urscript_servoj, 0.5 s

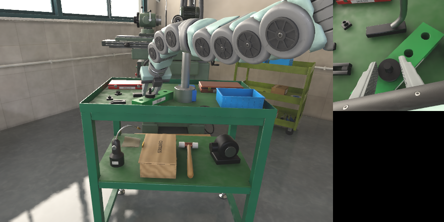R joints -77 19 21 7 8 -17 -160, 719 521 57, 60 29 -75, 43 -90 0, 42. Torso joints 287. Base. Camera -176 358 316, 93 9 -35, 11 -99 2
servoj([-1.3385, 0.3342, 0.3619, 0.1223, 0.1405, -0.3052, -2.8001])
rq_move(158)
set_torso([0.287])
set_base([0.000, 0.000, 0.0000])

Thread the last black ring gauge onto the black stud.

servoj([-1.3380, 0.3324, 0.3625, 0.1243, 0.1451, -0.3064, -2.7993])
rq_move(116)
set_base([0.000, 0.000, -0.0001])
